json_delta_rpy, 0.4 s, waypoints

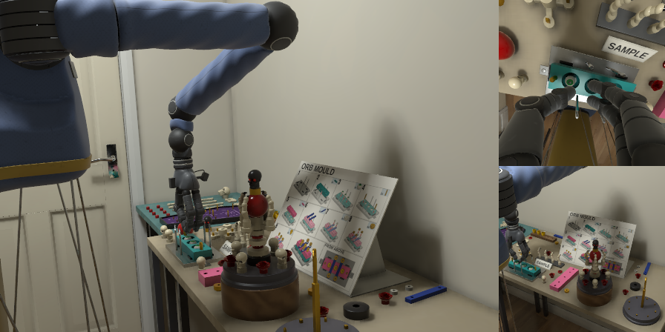R 463 108 87, 0 -5 -100, 19 -98 5, 20, tips 0 -23 177, 15 20 178, -15 20 178. Base. Camera 50 -1443 505, 37 92 -15, 92 -38 -5

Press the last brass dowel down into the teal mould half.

{"arm": {"position": {"x": -0.3, "y": 14.9, "z": -21.0}, "rotation": {"roll": 0.0, "pitch": 0.1, "yaw": 9.4}, "thumb": {"thumb_x": 0.0, "thumb_y": 0.2, "thumb_z": -0.6}, "index": {"index_x": 0.0, "index_y": 0.1, "index_z": 0.1}, "middle": {"middle_x": 0.0, "middle_y": 0.3, "middle_z": 0.1}}}
